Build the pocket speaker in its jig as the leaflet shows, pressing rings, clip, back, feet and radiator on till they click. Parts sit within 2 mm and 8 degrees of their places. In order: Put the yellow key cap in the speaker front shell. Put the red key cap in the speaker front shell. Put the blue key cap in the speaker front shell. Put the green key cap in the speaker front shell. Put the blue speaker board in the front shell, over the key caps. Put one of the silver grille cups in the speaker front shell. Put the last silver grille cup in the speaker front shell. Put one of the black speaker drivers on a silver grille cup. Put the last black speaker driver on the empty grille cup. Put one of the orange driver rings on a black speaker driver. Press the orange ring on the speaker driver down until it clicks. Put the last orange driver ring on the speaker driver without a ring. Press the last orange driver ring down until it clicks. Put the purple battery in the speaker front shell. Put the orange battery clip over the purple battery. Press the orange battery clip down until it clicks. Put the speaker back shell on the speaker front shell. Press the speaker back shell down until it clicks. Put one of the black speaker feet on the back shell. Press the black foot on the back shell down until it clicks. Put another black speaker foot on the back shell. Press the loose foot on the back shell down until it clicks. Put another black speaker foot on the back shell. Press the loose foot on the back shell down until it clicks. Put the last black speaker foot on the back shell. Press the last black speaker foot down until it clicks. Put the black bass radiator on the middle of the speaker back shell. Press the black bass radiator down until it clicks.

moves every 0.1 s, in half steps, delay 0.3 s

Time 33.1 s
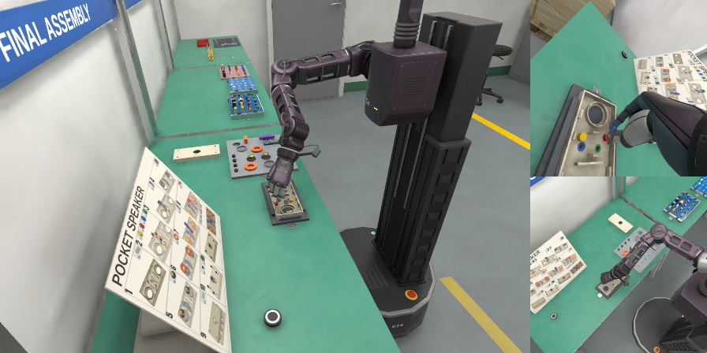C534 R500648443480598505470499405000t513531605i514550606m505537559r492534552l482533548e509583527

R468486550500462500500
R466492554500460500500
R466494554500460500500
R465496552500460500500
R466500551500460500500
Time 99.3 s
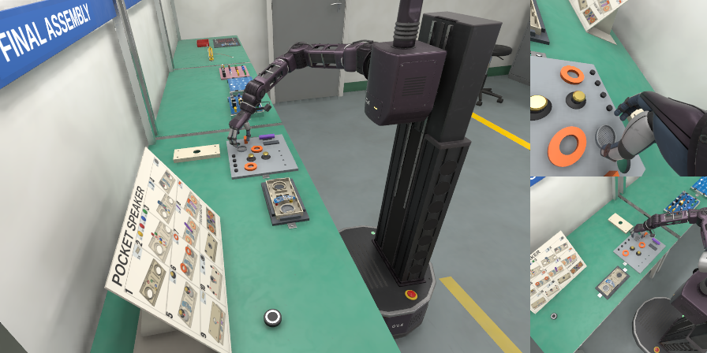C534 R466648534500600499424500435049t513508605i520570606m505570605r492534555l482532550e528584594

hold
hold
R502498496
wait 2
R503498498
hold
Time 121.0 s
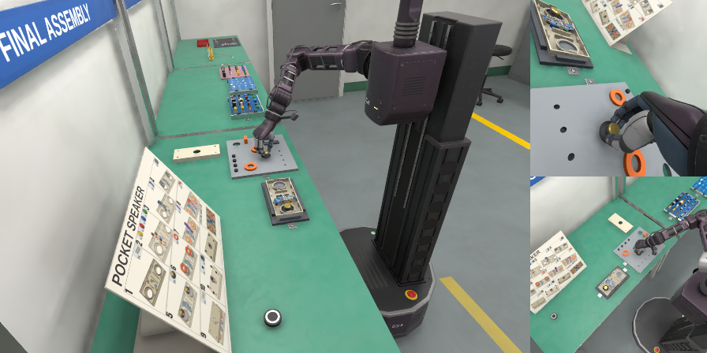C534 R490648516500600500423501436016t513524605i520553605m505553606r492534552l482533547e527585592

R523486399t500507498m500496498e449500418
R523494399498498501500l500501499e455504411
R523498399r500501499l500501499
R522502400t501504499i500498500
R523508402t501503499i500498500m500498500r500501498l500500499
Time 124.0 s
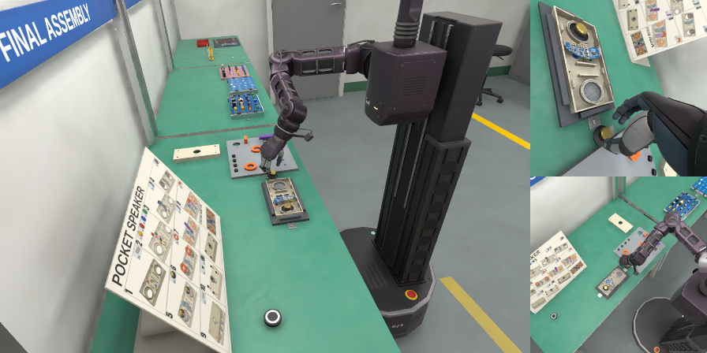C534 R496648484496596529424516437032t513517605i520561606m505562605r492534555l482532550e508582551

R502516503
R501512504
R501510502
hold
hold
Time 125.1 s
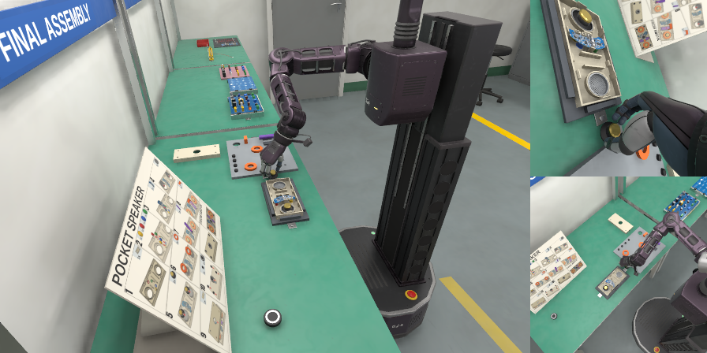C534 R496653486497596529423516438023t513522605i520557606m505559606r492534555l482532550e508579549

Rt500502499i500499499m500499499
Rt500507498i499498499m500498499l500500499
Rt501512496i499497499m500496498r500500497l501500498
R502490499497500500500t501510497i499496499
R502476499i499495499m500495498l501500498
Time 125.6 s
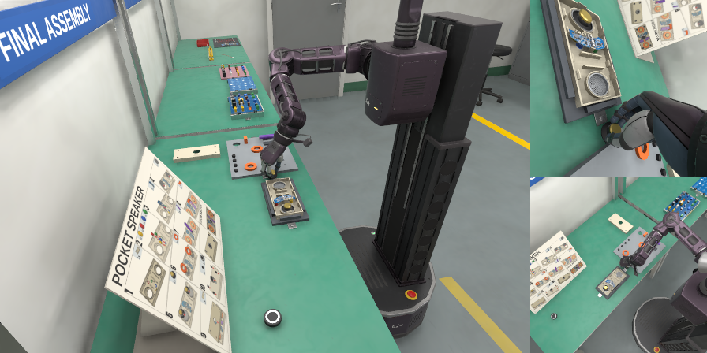C534 R496653486497596529423516438016t513526605i520553605m505556605r492534555l482532550e508579549

R504460489492500499500r500500498l501500498
R508446468480500497500r500500498
R516452445472500496500r500500498l500500498
R521472426470498498500e497508480
R520496424473498498500r499500498l500500498
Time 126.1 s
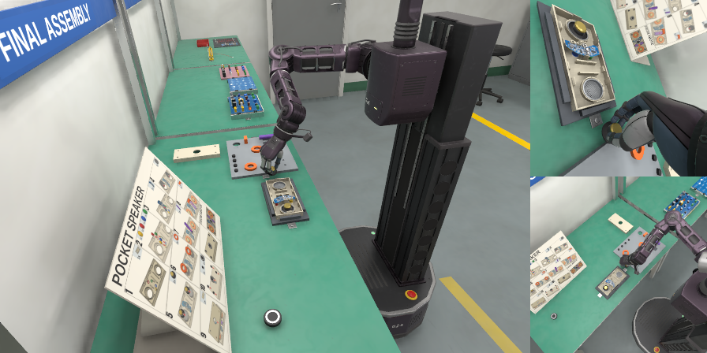C534 R497646483498598522423512437015t513527604i520553605m505556605r492534551l483532547e508576552

R515510438478500497500
R512512463485500497500
R508508484r500501498l500501499
hold
hold
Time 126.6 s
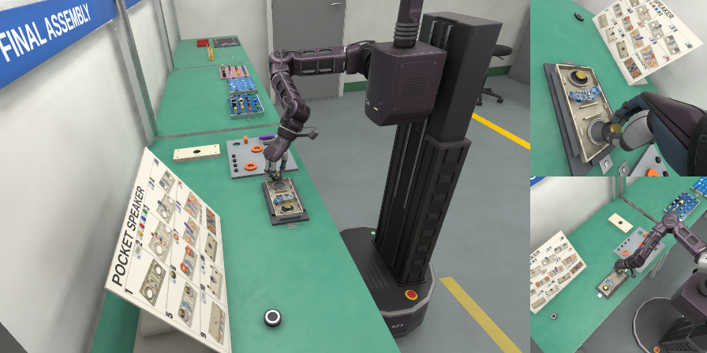C534 R500645467500600501424501435015t513527604i520553605m505556605r491534549l482533545e508581547

R504510499498500501500
R508518497
R508522497
R503520498
R502516499
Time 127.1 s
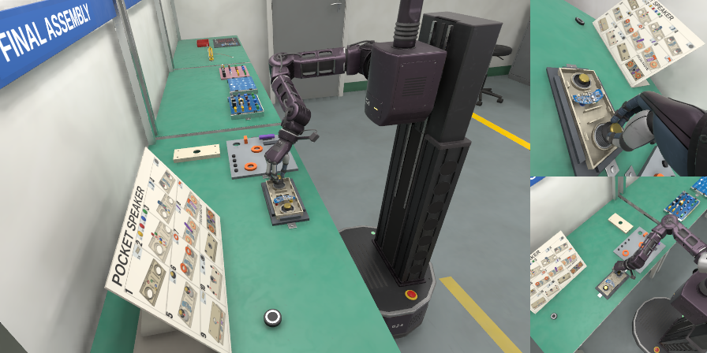C534 R501647466500600499424500435015t513527604i520553605m505556605r492535548l482534544e508584547

R502510499
R503508500
R503508500
hold
hold
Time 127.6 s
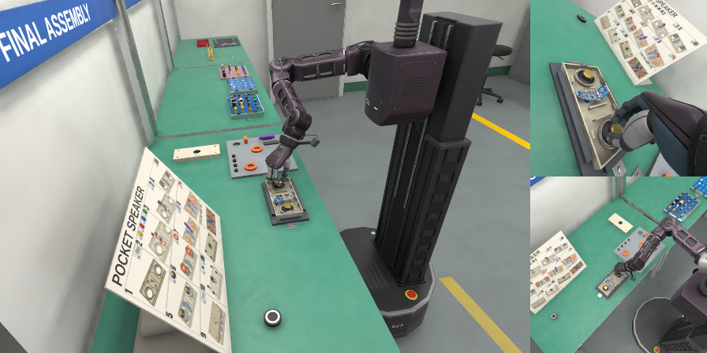C534 R501650466500600499424499435015t513526605i520552605m505555605r492535548l482534544e508586546

hold
hold
Rt500505499i500498499m500498499
Rt501500500i500499500m500499500
Rt500498500i500502500m500502500
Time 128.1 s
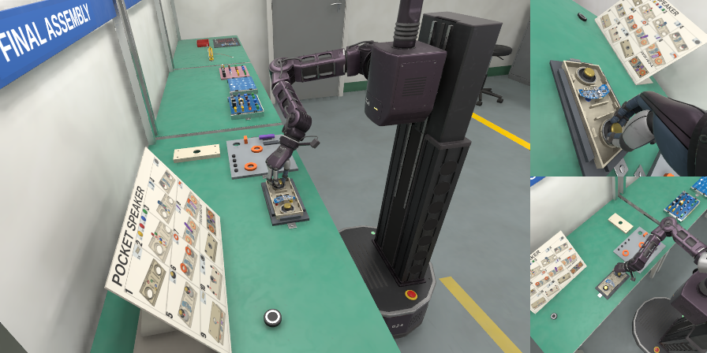C534 R501651466500600499424500435015t513526604i520552605m505556605r492535548l482534544e508587546

Rt500496500i500504500m500504500
Rt500489500i500512500m500511500r500500501l500500501
Rm500508500r500498503l500500503
Ri500506500m500503500r500499505l500499502
Rt500498500r500500503l500499504
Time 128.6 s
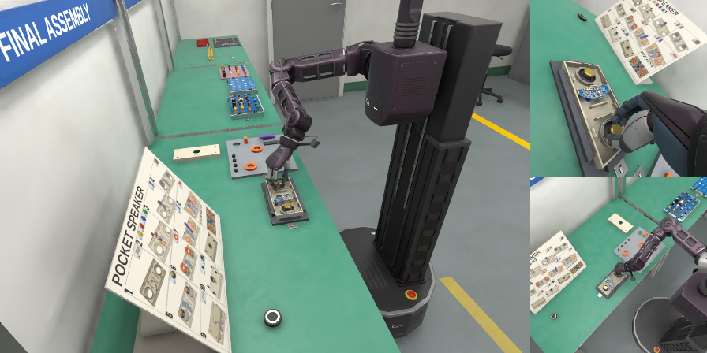C534 R501651466500600499424500435026t513521605i520558606m505561605r492535548l482534544e508587546

Rr500500502
Rr500500502l501500503
hold
R502498499r500500502
R502488499l500500501e499488496
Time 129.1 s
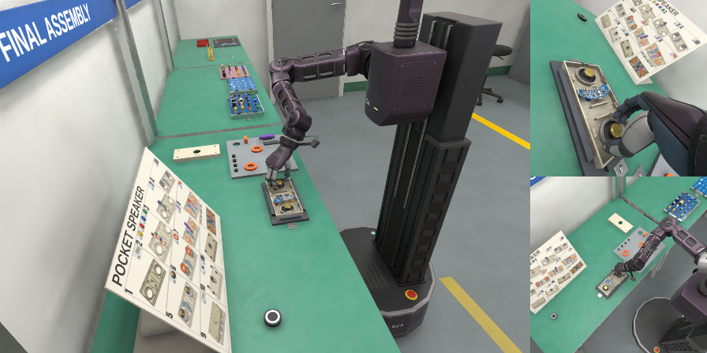C534 R501651466500600499424500435037t513515605i520564606m505564605r492534553l482532549e508587546

R502474499r500500501e497474500
R491466512r500500501
R472464536
R454472561
R443482574
R440492579
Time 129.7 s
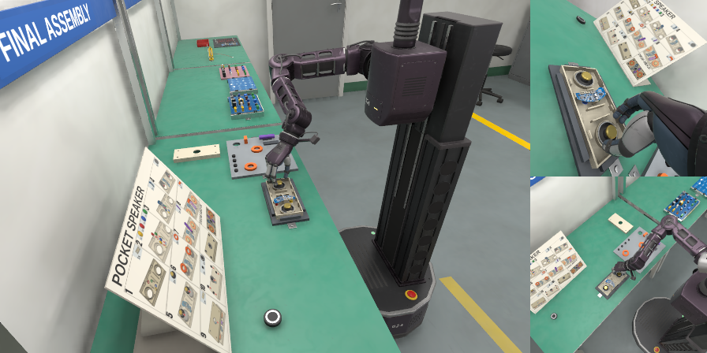C534 R500646468500600499424500435037t513515605i520564606m505564605r492533555l482532550e508581550

R440498579e517482568
R440504576
R442510575
R452520562
R467526543
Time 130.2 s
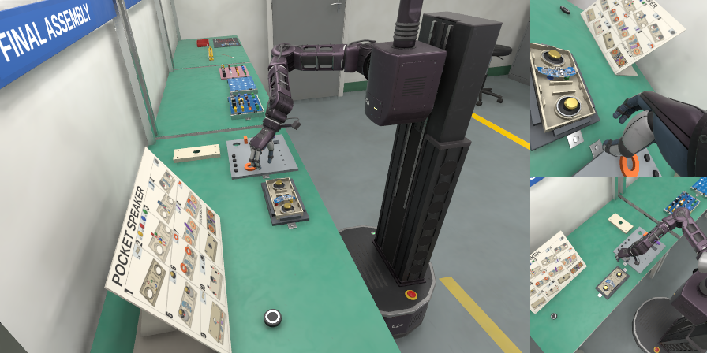C534 R485643487500600499424499435037t513515605i520564606m505564605r492533555l482532550e512577568

R483524523
R493514508503500500500
hold
hold
hold
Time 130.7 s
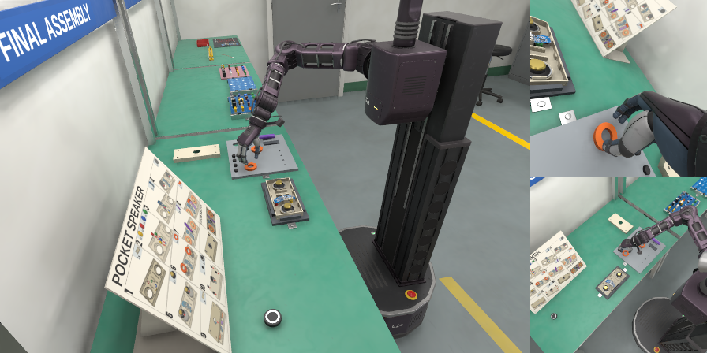C534 R476648499500600499424500435037t513515605i520564606m505564605r492533555l482532550e514579574

Rt500491500i500509500m500509500
hold
hold
hold
Ri500501500
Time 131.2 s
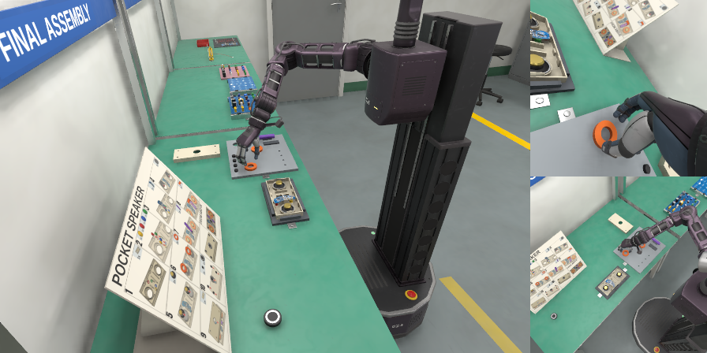C534 R476648499500600500424500435050t513508605i520571606m505571605r492533555l482532550e514578573

hold
R502504499
R502512499
R502520499498502501500
R503522498
R502518499
R500512497
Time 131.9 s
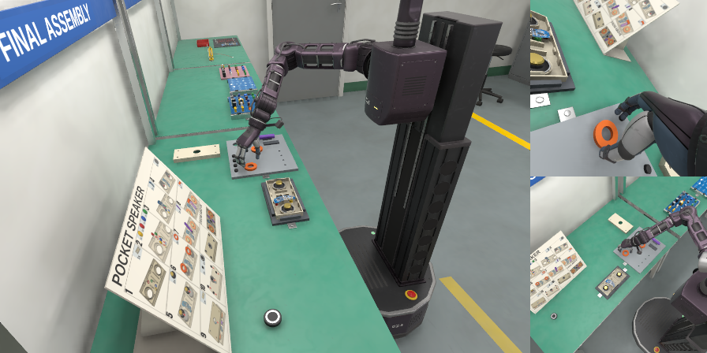C534 R476650499500600500424500435055t513506605i520573606m505573605r492533555l482532550e514580573

R500508497
R503506498
hold
hold
hold
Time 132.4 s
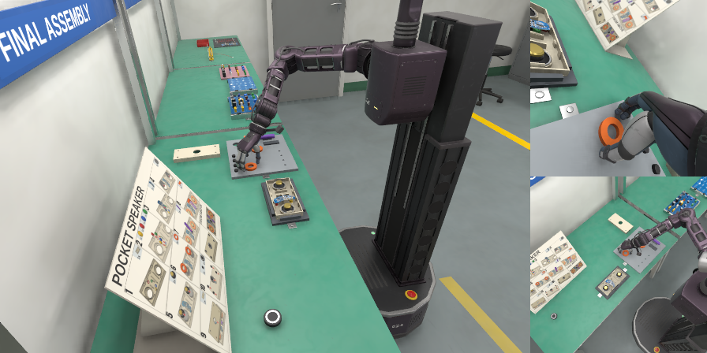C534 R476654499500600500424499435055t513506605i520573606m505573605r492533555l482532550e514583573

Rt500504500i500496500m500495500
hold
Rt500504500i500496500m500495500
Rt500503500i500496500m500495500
Rt500504500i500495500m500495500
Ri500495500m500495500
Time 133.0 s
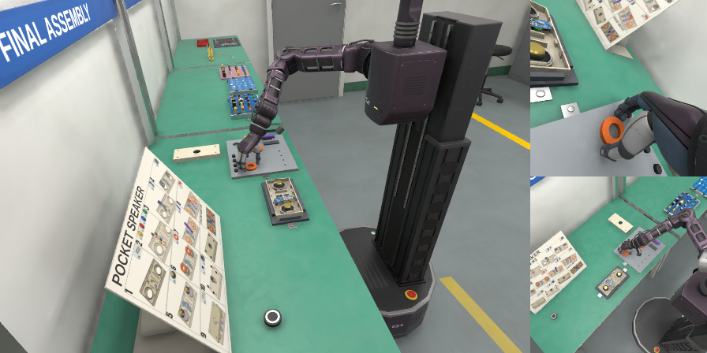C534 R476654499500600499424499435047t513509605i520569606m505568605r492533555l482532550e514583573

Rt499504500i500495500m500495500
Rt499499500i500494500m500501500
Ri500494500m500501500
Rt501505499i500498499m500497499l500500499
Rt501508499m500496499r500500498l500500498
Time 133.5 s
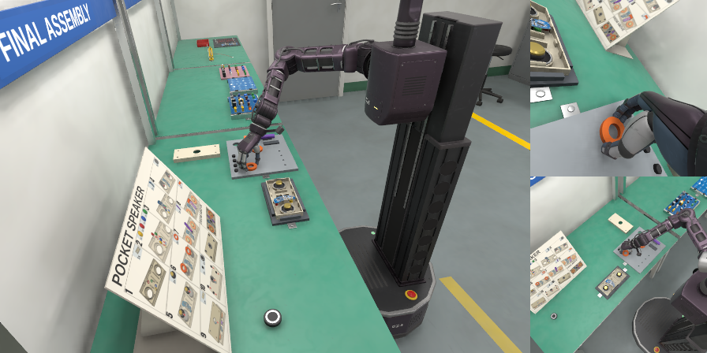C534 R476654499500600499424499435040t512511605i520562606m505564606r492533555l482532550e514583573

Rt501507499
R502490499i499498500r500500497l501500498
R504472495i499497500m500497500l501501498e498472501
R511454479t500506500e493468488
R523442452r500501498l500501499
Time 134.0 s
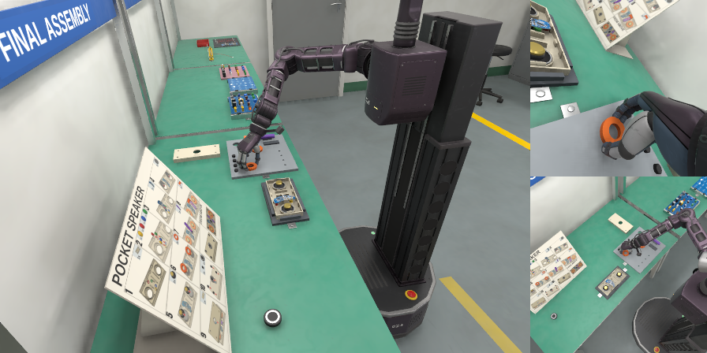C534 R476654499500600500424499435039t513511604i520562605m505563605r492533553l482532548e514583573

R537448426m500496499l500501499
R545464407
R549482399e476498420
R549494397e479500410
R551498395t501507499i500497499r500501499l500500499
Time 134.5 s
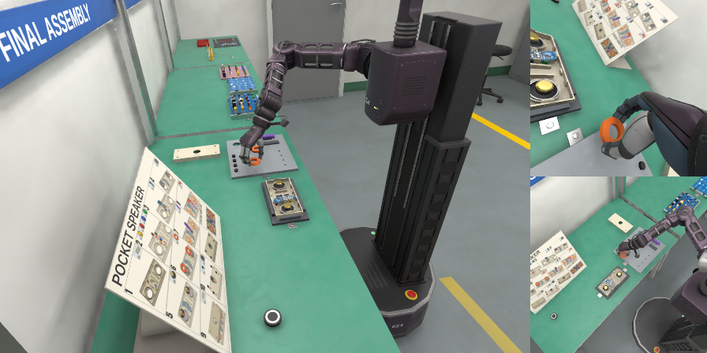C534 R482642486500600500424499435038t513511605i520562605m505563605r492534551l482534546e511577565

R552498397500498500500t501508499
R552498397
R550500398m500496499e503512399
R550506398e511512396
R549510399
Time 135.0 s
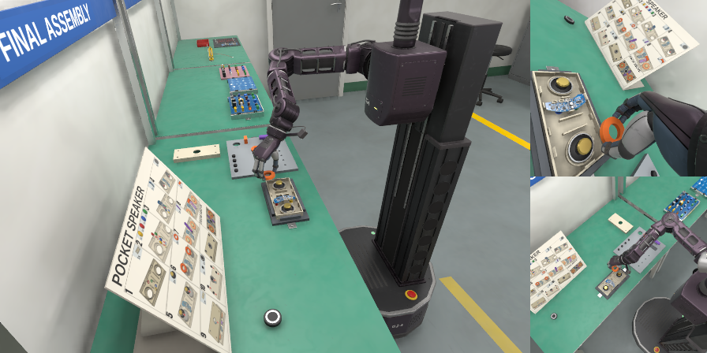C534 R494641460500600500424500435038t513512604i520562605m505563605r492535550l482534545e507579541

R543518414e521540416
R531528438t500508499i499496500r500500499l500500499e520558444
R517526467m500495499e514548472
R507514487e507526490
Re502508499
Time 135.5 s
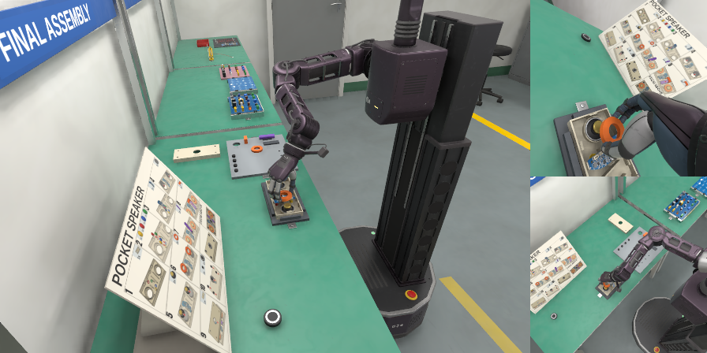C534 R505645438500600500424500435038t513512604i520562605m505563605r492535550l482534545e511586519

hold
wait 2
R503504500
R503512500e503518500
R503514500e504526502
R502512499e505528504
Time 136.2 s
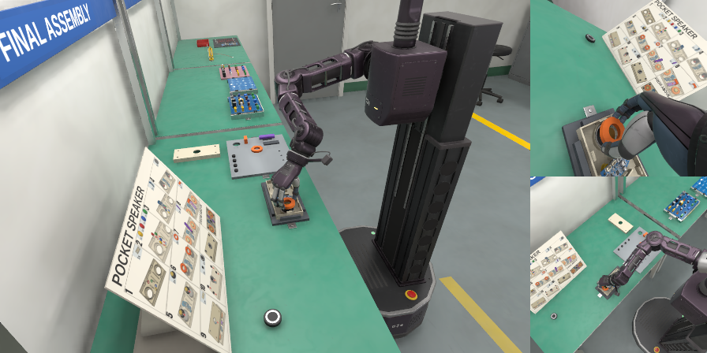C534 R505647436500600500424500435038t513512604i520562606m505562605r492535549l482534544e512590518

R502510499e506526501
R502508499e504520502
R501506502e504520502
Re504518502
hold
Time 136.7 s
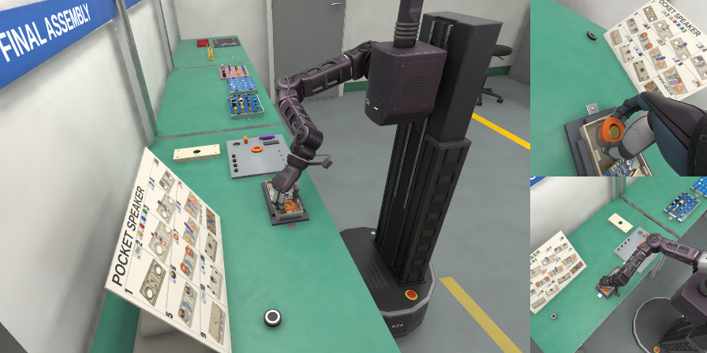C534 R506650436500600500424500435038t513512604i520562606m505562605r492535549l482534544e513596518

hold
Rt499506500i500497500m500497499
Rt500502500i500499500m500499500
Rt500499500i500501500m500501500
Rt500497500i500503500m500503500
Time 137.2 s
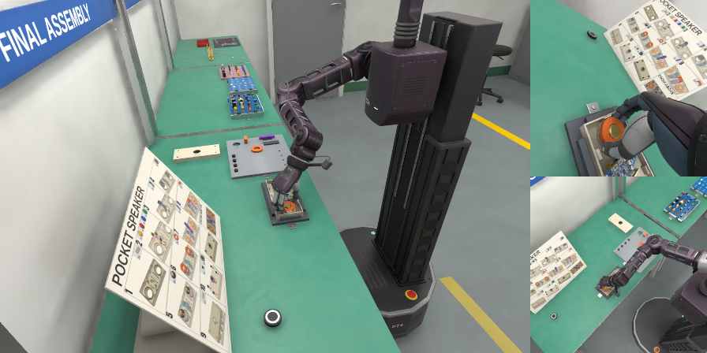C534 R505651436500600500424500435038t513511604i520562606m505562605r492535549l482534544e514598519

Rt500496500i500505500m500504500
hold
Rt501500500i500506500m500504500r500500501l500500501
Rt500501500
R502498499i500505500
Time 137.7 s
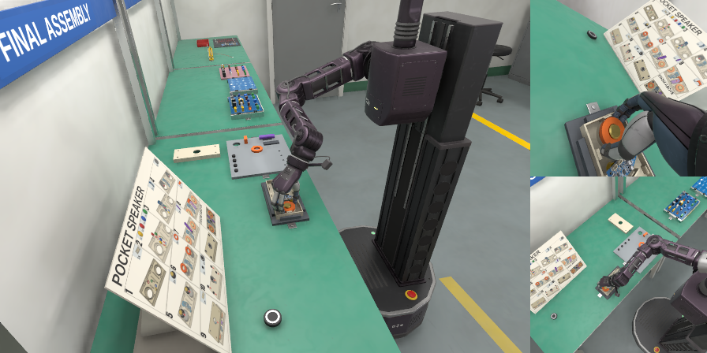C534 R505651436500600500424500435045t513508605i520565606m505566606r492535549l482534544e514598519

R502488499i500505500
R503480498
R503484498
R502492499t500501500i500499500r500500502l500499502
Ri500498500l500499503
Rl500499503
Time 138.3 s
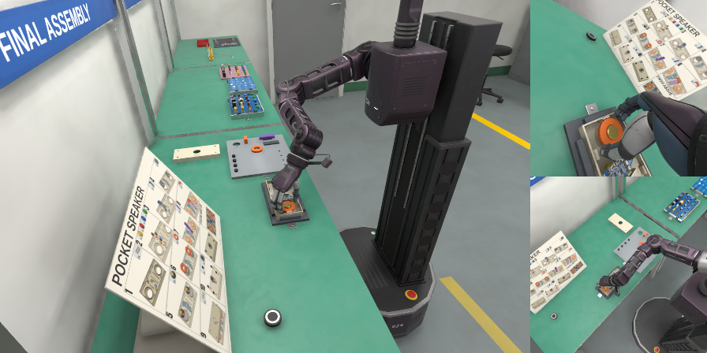C534 R506649436500600500424500435050t513508605i520571606m505569606r492535550l482534545e513597519

Ri500498500r500500502l501499502
Rt499512500i500490500m500488500r500499504l501500502
Ri500489500
Rt500501500i500498500m500499500
Rt501506499i500496499m500497499r500500499l500500499
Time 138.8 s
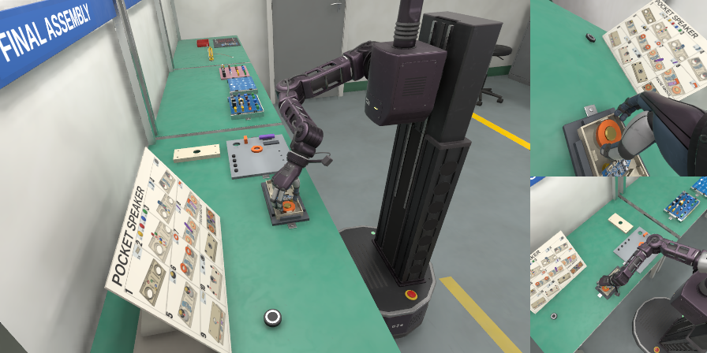C534 R505648436500600500424500435043t513511605i520567606m505566606r492535554l482533549e513597519

Rt500503500r499500500l500500501
Rt500503499l500500501
Rt500506499i500496500m500496499r500500498l500500498
Rt500501500i500501500m500499500r501500500l500499500
R501502502t500505500i500499500m500498500r500500499l500500499
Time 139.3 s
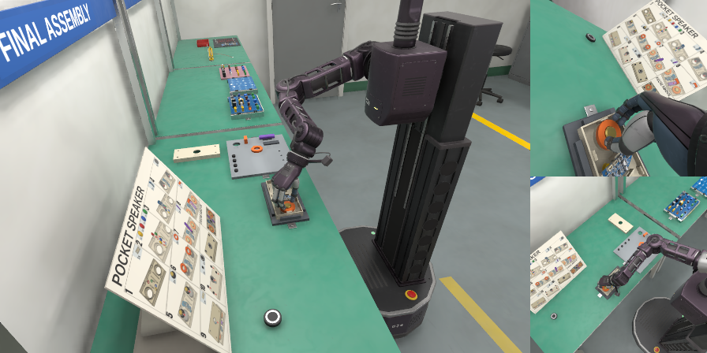C534 R505648436500600500424500435023t513522604i520558605m505557605r491534555l482533550e513597519

R502506503t500498501i500500501m500501501r500500501l500500501
R502508506
R502510503r500500501
R501512502m500501500
R500516500i500500499
R500520500t500498500
